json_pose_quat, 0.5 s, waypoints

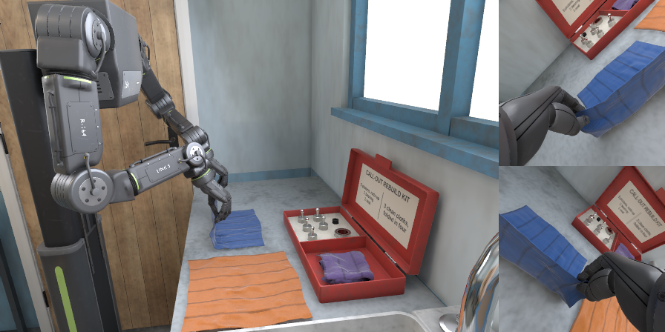R 317 -30 100, -19 -1 -98, 98 0 -19, 0, tips 11 42 102, 18 45 106, 2 47 105, -11 39 103, -23 41 92. L 316 189 101, -19 0 -98, -98 -1 19, 0, tips 15 -41 102, 17 -48 106, 4 -45 105, -11 -40 102, -23 -41 92. Base. Camera 348 -926 514, 8 96 -28, 99 -9 -5
{"right": {"position": [0.317, -0.030, 0.100], "rotation": [0.065, -0.703, -0.705, 0.070], "gripper": 0.000, "thumb": [0.011, 0.042, 0.102], "index": [0.018, 0.045, 0.106], "middle": [0.002, 0.047, 0.105], "ring": [-0.011, 0.039, 0.103], "little": [-0.023, 0.041, 0.092]}, "left": {"position": [0.316, 0.189, 0.101], "rotation": [0.066, 0.707, -0.701, -0.065], "gripper": 0.000, "thumb": [0.015, -0.041, 0.102], "index": [0.017, -0.048, 0.106], "middle": [0.004, -0.045, 0.105], "ring": [-0.011, -0.040, 0.102], "little": [-0.023, -0.041, 0.092]}, "base": [0.000, 0.000, 0.000]}

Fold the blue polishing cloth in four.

{"right": {"position": [0.361, -0.031, 0.091], "rotation": [0.126, -0.694, -0.696, 0.131], "thumb": [0.017, 0.066, 0.086], "index": [0.016, 0.025, 0.096], "middle": [0.004, 0.038, 0.101]}, "left": {"position": [0.362, 0.190, 0.091], "rotation": [0.132, 0.697, -0.692, -0.130], "thumb": [0.017, -0.065, 0.086], "index": [0.016, -0.027, 0.096], "middle": [0.004, -0.037, 0.101], "ring": [-0.011, -0.041, 0.102], "little": [-0.023, -0.042, 0.092]}}
